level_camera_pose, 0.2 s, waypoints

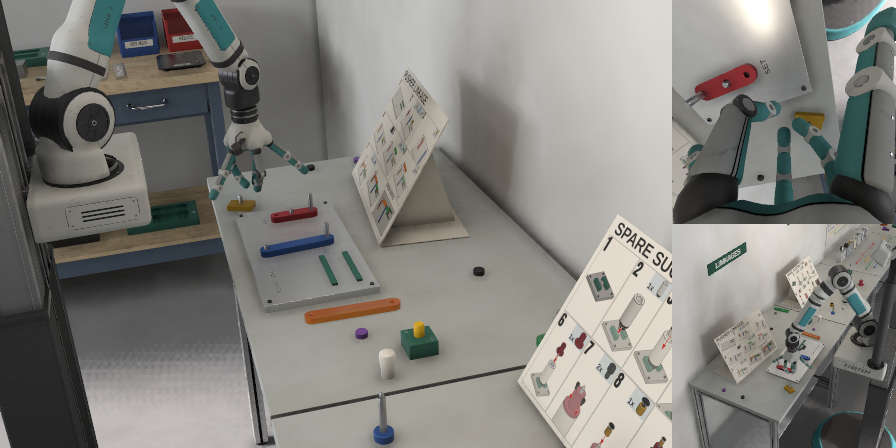R -234 713 1769, 1 100 0, -48 0 88, 23, tips 0 -20 147, 109 -35 133, 11 15 146, -12 16 146, -112 -36 130. Base. Camera 803, -3 42 91, 100 7 0
R441678692501600500452500588023t500500500i500500500m500500500r500500500l500500500 B500500500

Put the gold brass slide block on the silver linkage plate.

R433679700501600500441500580018t500501500i504499496m500500501r501499500l499500499
